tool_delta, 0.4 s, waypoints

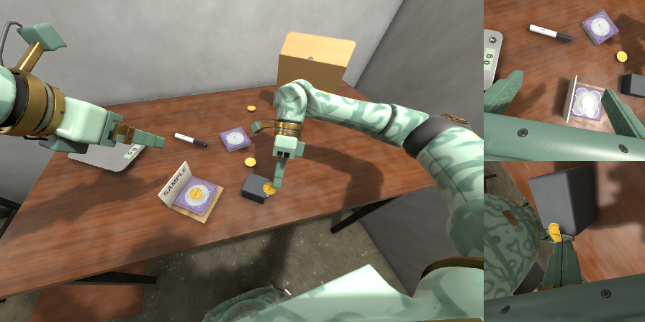R 92 367 215, -15 74 -65, 25 67 70, 0. L -208 214 231, 22 81 54, 93 -1 -36, 104. Base. Camera 424, 0 79 62, 100 0 0

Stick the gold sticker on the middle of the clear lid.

R499494495500500500500 L500500501 B500500500
